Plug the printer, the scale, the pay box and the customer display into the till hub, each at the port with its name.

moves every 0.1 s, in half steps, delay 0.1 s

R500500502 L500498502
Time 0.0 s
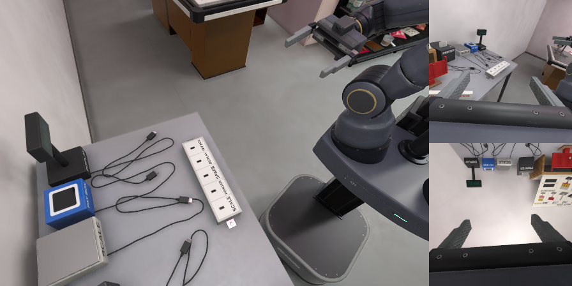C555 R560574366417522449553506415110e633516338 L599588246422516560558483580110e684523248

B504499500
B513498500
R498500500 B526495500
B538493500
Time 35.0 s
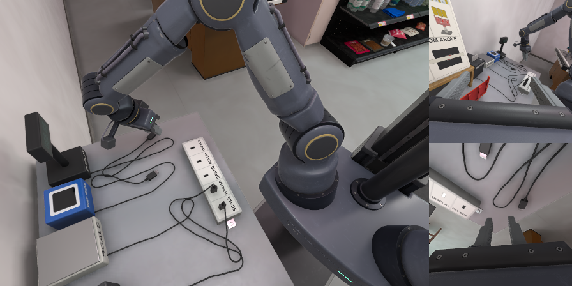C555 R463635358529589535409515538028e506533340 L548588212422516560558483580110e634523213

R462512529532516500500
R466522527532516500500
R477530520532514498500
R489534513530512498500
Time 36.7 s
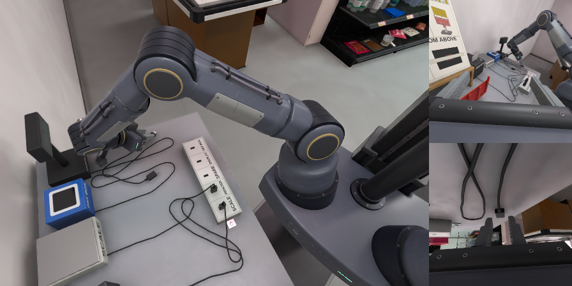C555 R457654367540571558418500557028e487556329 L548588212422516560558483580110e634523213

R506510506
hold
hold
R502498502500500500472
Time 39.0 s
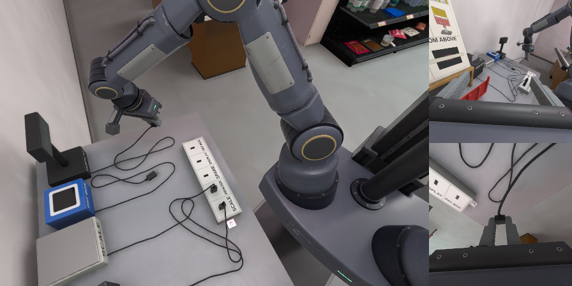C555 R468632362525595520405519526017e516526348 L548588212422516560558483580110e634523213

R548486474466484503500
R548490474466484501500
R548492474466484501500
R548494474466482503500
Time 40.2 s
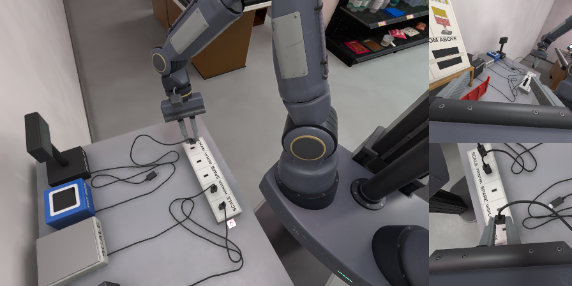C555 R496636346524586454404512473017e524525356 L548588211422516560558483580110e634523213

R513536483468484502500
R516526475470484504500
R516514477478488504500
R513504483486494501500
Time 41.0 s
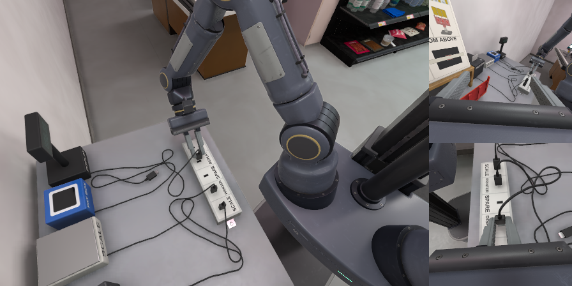C555 R499644340530571436409500458017e515533362 L548588212422516560558483580110e634523213

hold
hold
R502502502
R500506502
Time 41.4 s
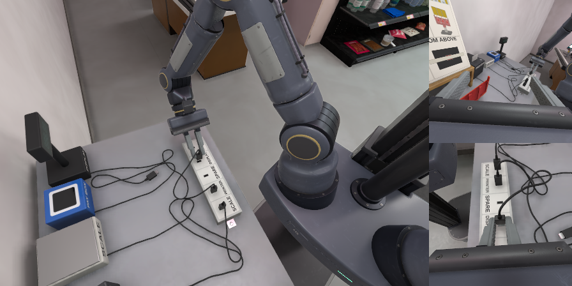C555 R499644340530571436409500458017e515533362 L548588212422516560558483580110e634523213

R500508502498502500500
R502510500
R504510500
R504508500
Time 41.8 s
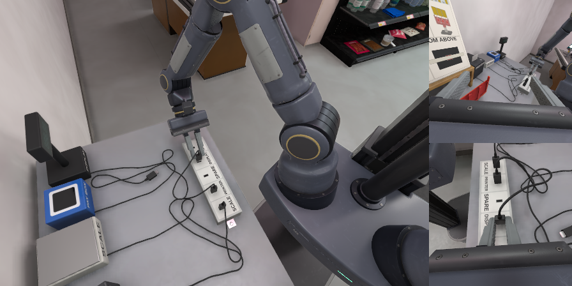C555 R499646340529570435409500459017e514535364 L548588212422516560558483580110e634523213

R502510500
R502514500502500502500
R502516500
R502518500
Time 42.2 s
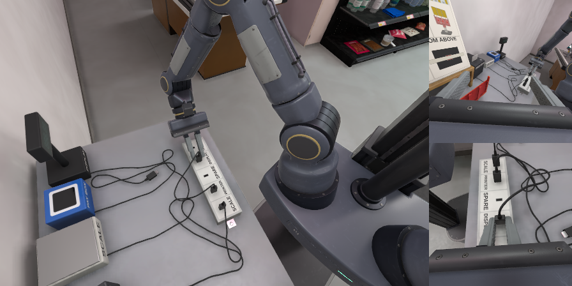C555 R499647340529570435409500459017e513536364 L548588212422516560558483580110e634523213

R504518500504500502500
R504520500
hold
hold
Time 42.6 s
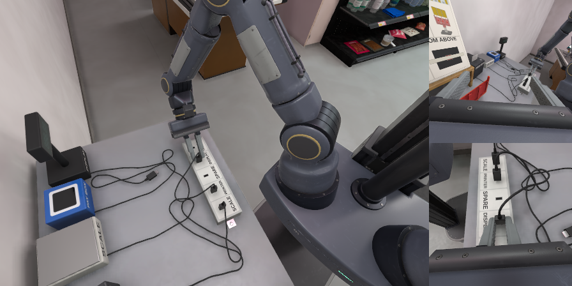C555 R499648340529570435409499459017e512537364 L548588211422516560558483580110e633523213

R502516500
R502510500
R502502500502500500500
R502496500
hold
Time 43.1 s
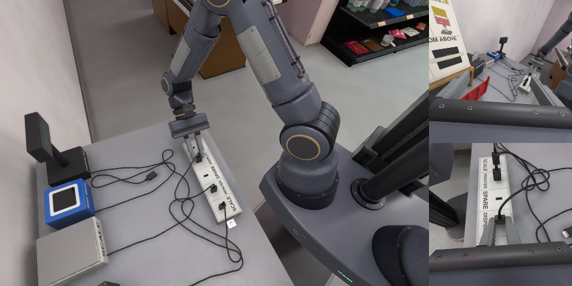C555 R499648340529571435409500459017e513536364 L548588212422516560558482580110e634523213

hold
hold
R502496502500500500511
hold
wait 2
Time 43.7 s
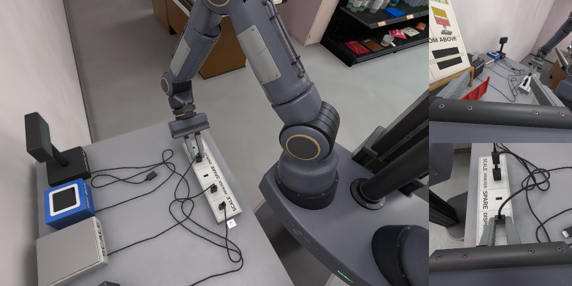C555 R499648340529571436409500459026e513536364 L548588212422516560558483580110e634523213

hold
hold
R499490508
R493478519
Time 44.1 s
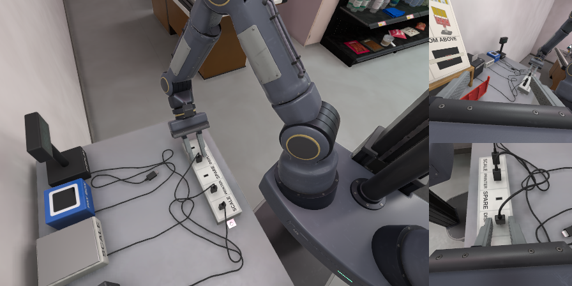C555 R499647341529571436409500459028e514535364 L548588212422516560558483580110e634523213

R488468531510508497500
R483460541522516496500
R481454546528518496500
R483452545530520494500
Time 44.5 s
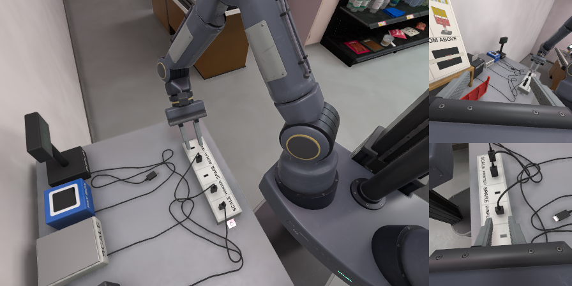C555 R495639349525578443406507468028e520529360 L548588212422516560558483580110e634523213

R485448541530520494500
R485444535530520494500
R486440529530520494500
R487442519528520494500
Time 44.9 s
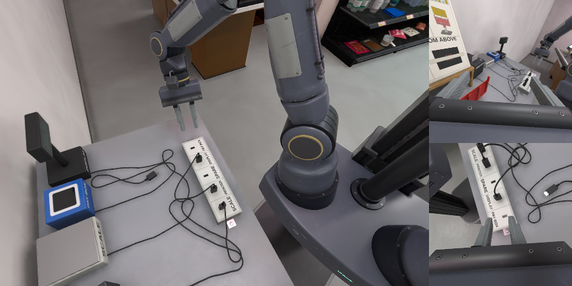C555 R492627357522588458403517486028e529521354 L548588212422516560558483580110e634523213

R478448498530520496500
R466460479530520496500
R461480465528520494500
R459494457530522494500
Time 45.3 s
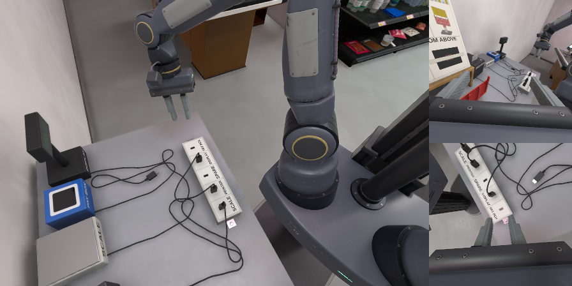C555 R485618354521595476403522505028e534518351 L548588212422516560558483580110e634523213

R458502453530522494500
R458504453530522494500
R460504455530522496500
R460504453530520496500
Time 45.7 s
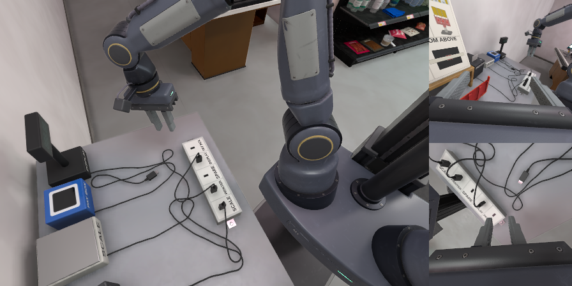C555 R475619343523597494406523526028e528520349 L548588212422516560558483580110e634523213

R460504455528520494500
R462508453528522494500
R465516457528522496500
R467524458530520496500
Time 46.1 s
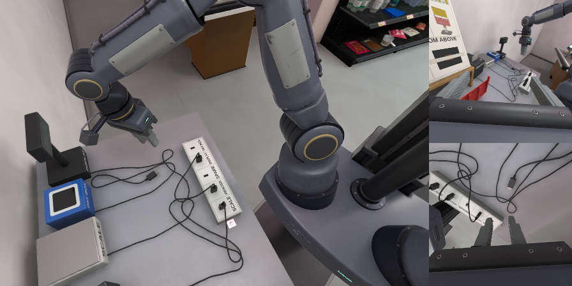C555 R466621333527595511413520546028e515526343 L548588212422516560558483580110e634523213

R471534466530520494500
R478546474530520494500
R487556483530522496500
R493560490528520496500
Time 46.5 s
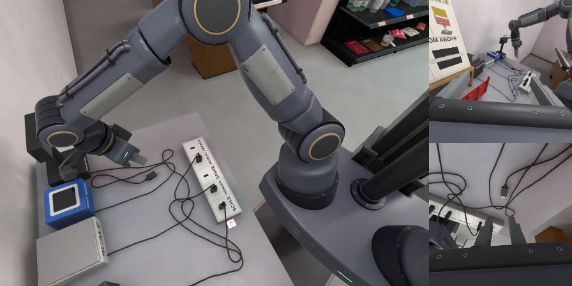C555 R461631327535589528422511562028e502536333 L548588212422516560558483580110e634523213

R498558498526520496500e453554465
R502554502526518496500e460552471
R504542504520512496500
R504524502512508499500
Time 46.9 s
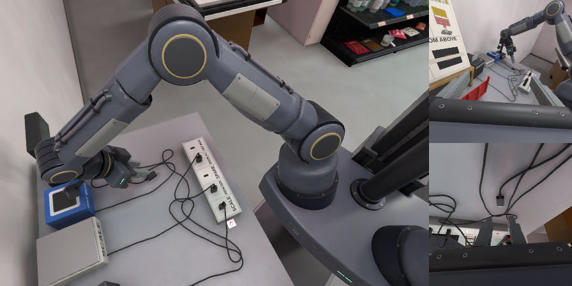C555 R460643327543582539431501573028e493547326 L548588212422516560558483580110e634523213

R502508502
hold
R502500500
hold
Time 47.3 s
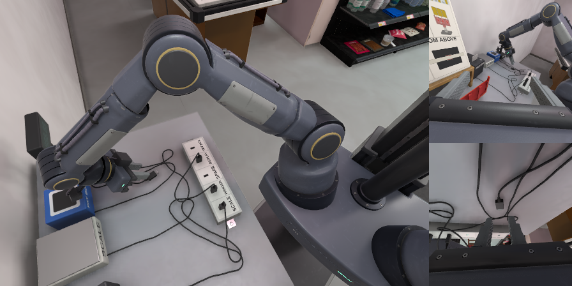C555 R460644327543581540433500574028e492548325 L548588212422516560558483580110e634523213

hold
R504506502
R504516504
R507532508500500498500
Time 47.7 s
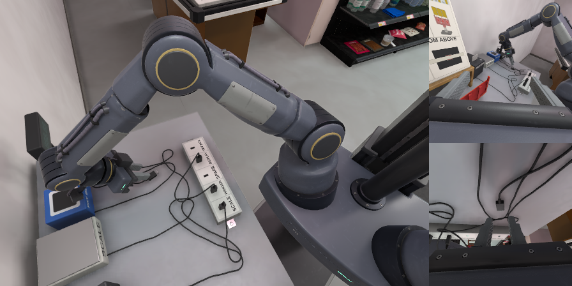C555 R461646327543581540433500574028e492549325 L548588212422516560558483580110e634523213

R511544509
R515544511
R515532513
R511520509
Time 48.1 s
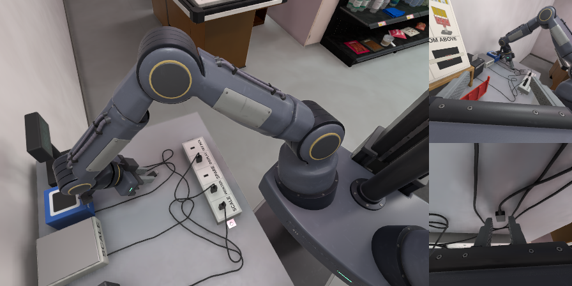C555 R463655329544581540433500574028e489553325 L548588212422516560558483580110e634523213

R506510506
hold
hold
R502498500500502500472
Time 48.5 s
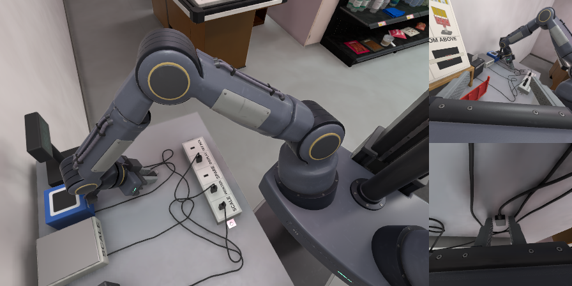C555 R464657330544581540433500574028e489553325 L548588212422516560558483580110e634523213

hold
hold
hold
hold
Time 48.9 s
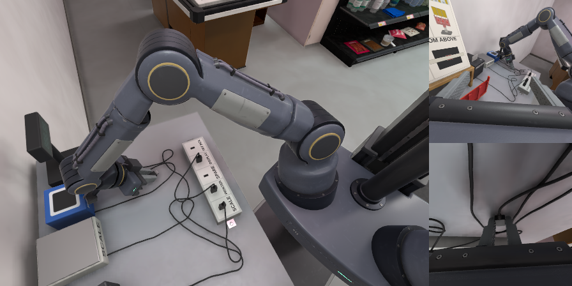C555 R464657330544581539433501575017e489553325 L548588212422516560558483580110e634523213

hold
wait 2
R502488500496498502500
R502474500492494503500
R504458500484490503500
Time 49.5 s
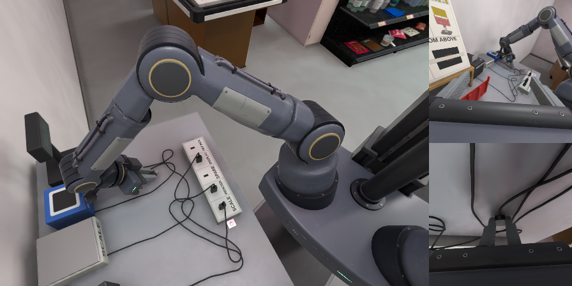C555 R464654330543582538432502573017e490551327 L548588212422516560558483580110e634523213

R504446500474486504500
R506438500470482506500
R506434502468480506500
R506434502468482504500
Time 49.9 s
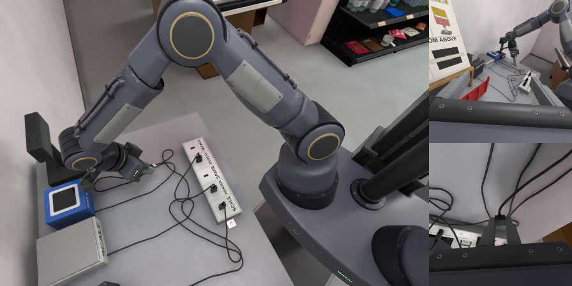C555 R464642329535590525423513562017e500538336 L548588212422516560558483580110e634523213

R508434505468482504500
R513438511468482506500
R517440517468482506500
R524444524468482506500
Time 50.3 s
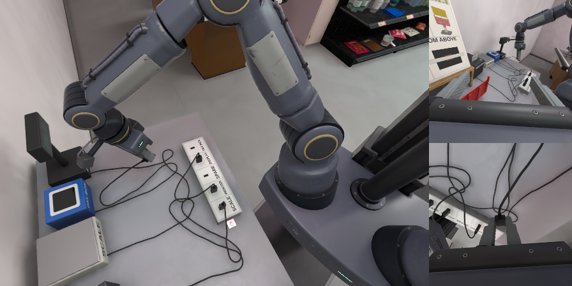C555 R467628332528596506414522546017e513528345 L548588212422516560558483580110e634523213

R530452530468480506500
R535462537468480506500
R539472543468482504500
R542482547468482504500
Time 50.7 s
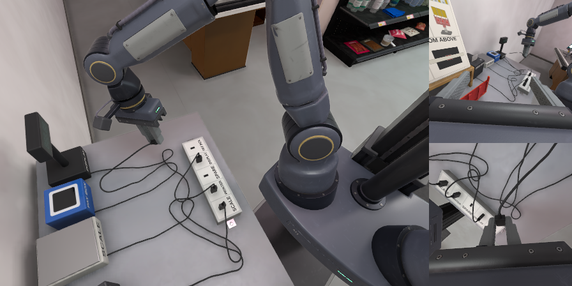C555 R474619339524596486407526527017e526521350 L548588212422516560558483580110e634523213

R542490549468480506500
R542496549468480506500
R542502547468480506500
R540514547468480506500
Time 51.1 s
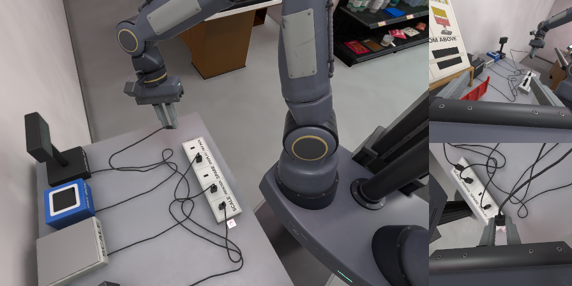C555 R483618350522592467404526507017e532520352 L548588212422516560558483580110e634523213

R537524543468480506500
R531538534468480506500
R524546524468480506500
R515554513468480506500
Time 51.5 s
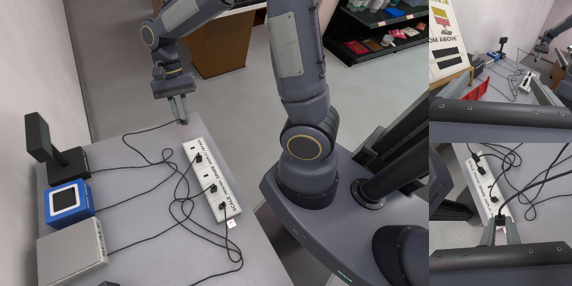C555 R489626357524583449403520487017e525525358 L548588212422516560558483580110e634523213

R509556507468480506500
R506556502468480506500
R508554497469480508500
R515542485471482508500
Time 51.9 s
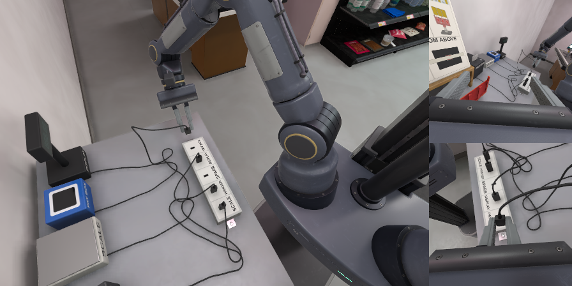C555 R491639358529570435406510468017e514537368 L548588212422516560558483580110e634523213

R520528472472484506500
R516514475480488504500
R513506483486492503500
R507500491
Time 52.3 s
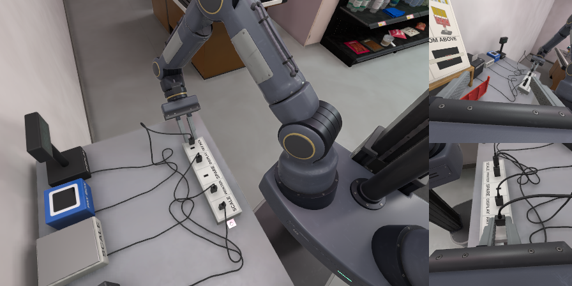C555 R494643353533560427409501459017e511544372 L548588212422516560558483580110e634523213

hold
hold
hold
hold
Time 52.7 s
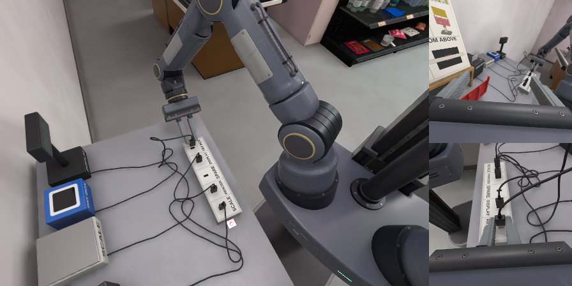C555 R494643352534559427409500458017e511544372 L548588212422516560558483580110e634523213

hold
R502502500
R502506500
R502508500
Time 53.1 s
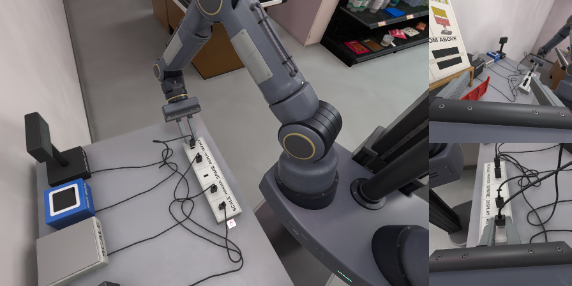C555 R494644352534559427409500458017e511544372 L548588212422516560558483580110e634523213

R502508500
R502508502
R502508502
R504510500
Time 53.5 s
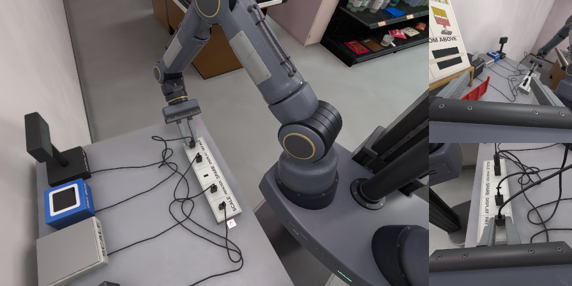C555 R494646352534559427409500458017e510546373 L548588212422516560558483580110e634523213

R502512500
R502514500
R504518500
R504518500504500502500
